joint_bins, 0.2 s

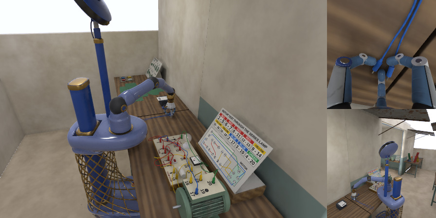R joints -55 75 6 53 -7 53 -41, 389 516 -1, 0 0 -100, -21 98 0, 27, tips 0 -22 132, 19 10 132, -19 11 132. Torso joints 585. Base. Camera 387 -1017 909, -4 88 -48, 100 5 1

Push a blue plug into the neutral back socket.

128 129 128 128 128 128 128 51 128 128 128 128 129 129 128 128 128 128 128 128 128
